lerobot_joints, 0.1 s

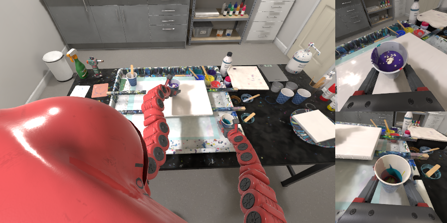R joints 10 16 -18 4 28 -6 122, 750 169 59, 64 58 -50, 67 -74 0, 59. L joints 72 9 -26 16 -11 -19 136, 697 513 139, 79 21 -58, 26 -97 0, 59. Torso joints 717. Camera 141 53 818, 46 43 -78, 68 -73 0
{"right_j1.pos": 9.9, "right_j2.pos": 16.0, "right_j3.pos": -17.5, "right_j4.pos": 3.7, "right_j5.pos": 27.7, "right_j6.pos": -5.8, "right_j7.pos": 121.6, "right_grip.pos": 74, "left_j1.pos": 71.6, "left_j2.pos": 9.0, "left_j3.pos": -26.5, "left_j4.pos": 16.4, "left_j5.pos": -11.0, "left_j6.pos": -19.3, "left_j7.pos": 135.7, "left_grip.pos": 73, "t1.pos": 716.8}

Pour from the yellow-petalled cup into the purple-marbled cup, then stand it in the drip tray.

{"right_j1.pos": 9.3, "right_j2.pos": 15.8, "right_j3.pos": -17.1, "right_j4.pos": 4.2, "right_j5.pos": 28.4, "right_j6.pos": -6.5, "right_j7.pos": 120.5, "right_grip.pos": 72, "left_j1.pos": 71.3, "left_j2.pos": 8.7, "left_j3.pos": -26.7, "left_j4.pos": 16.8, "left_j5.pos": -10.5, "left_j6.pos": -19.6, "left_j7.pos": 134.1, "left_grip.pos": 72, "t1.pos": 716.9}
